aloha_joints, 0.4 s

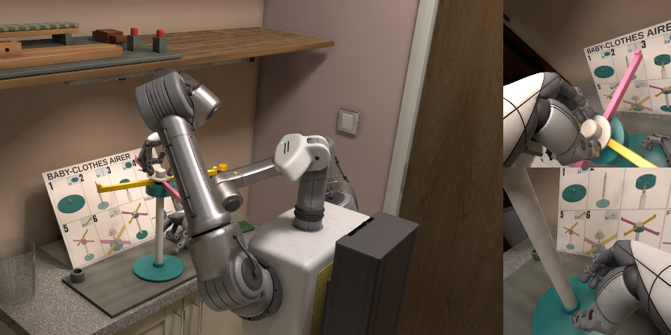R joints 74 73 -82 115 -109 22 -100, 563 -97 73, -8 68 -73, 99 11 0, 43, tips 14 21 134, 25 81 135, 7 81 136, -11 43 71. L joints 145 28 -115 80 -65 82 -80, 563 -59 328, 1 0 -100, -81 -58 -1, 35, tips 14 -25 134, 25 -76 136, 7 -76 135, -11 -43 71. Torso joints 636. Base. Camera -482 1005 922, 53 -77 -36, -80 -59 8
[2.524, 0.494, -2.002, 1.396, -1.133, 1.425, -1.404, 0.34, 0.014, -0.025, 0.134, 0.025, -0.076, 0.136, 0.007, -0.076, 0.135, -0.011, -0.043, 0.071, 1.299, 1.273, -1.426, 2.003, -1.906, 0.379, -1.750, 0.42, 0.014, 0.021, 0.134, 0.025, 0.081, 0.135, 0.007, 0.081, 0.136, -0.011, 0.043, 0.071, 0.636, 0.000, 0.000, 0.000]

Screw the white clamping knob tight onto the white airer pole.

[2.524, 0.493, -2.002, 1.396, -1.134, 1.423, -1.405, 0.34, 0.014, -0.025, 0.134, 0.025, -0.076, 0.136, 0.007, -0.076, 0.135, -0.011, -0.043, 0.071, 1.262, 1.187, -1.337, 2.021, -2.074, 0.481, -1.579, 0.42, 0.014, 0.021, 0.134, 0.025, 0.081, 0.135, 0.007, 0.081, 0.136, -0.011, 0.043, 0.072, 0.636, 0.000, 0.000, 0.000]
